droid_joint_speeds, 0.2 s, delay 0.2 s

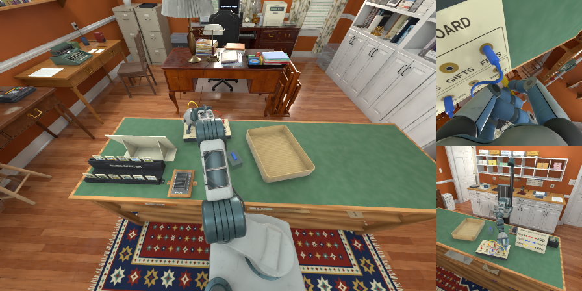R joints -69 58 60 62 -18 11 -12, 772 384 100, 62 42 -66, 55 37 75, 0, tips 0 21 131, 10 0 157, 0 -19 96, -10 0 157. Torso joints 580. Base. Head 1 51. Camera 16 165 751, 63 2 -77, 2 -100 0

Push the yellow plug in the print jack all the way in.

[0.04, -0.05, 0.08, -0.04, 0.02, -0.02, -0.01, 1.00, 0.000, 0.000, 0.000, 0.000, 0.000, 0.000, 0.000, 0.000, 0.000, 0.000, 0.000, 0.000, -0.003, 0.000, 0.000, 0.00, 0.00, 0.00]
